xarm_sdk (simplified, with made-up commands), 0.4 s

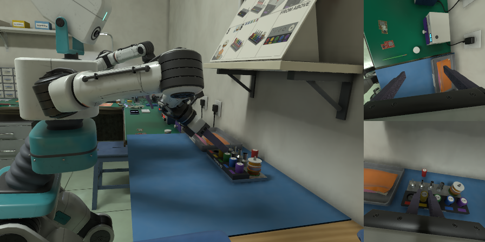R 554 -183 57, 76 -11 -64, -14 -99 0, 24. L 465 222 169, 37 -5 -93, 92 -13 37, 128. Base. Camera 111 -880 326, 37 91 -21, 93 -37 4
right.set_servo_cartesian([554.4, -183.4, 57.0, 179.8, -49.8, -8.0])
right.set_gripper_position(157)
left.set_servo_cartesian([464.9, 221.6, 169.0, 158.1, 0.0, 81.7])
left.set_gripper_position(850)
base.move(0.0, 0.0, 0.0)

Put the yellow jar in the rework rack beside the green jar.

right.set_servo_cartesian([554.4, -183.5, 53.8, 179.8, -49.8, -8.0])
right.set_gripper_position(121)
left.set_servo_cartesian([464.7, 221.5, 169.3, 158.1, 0.0, 81.7])
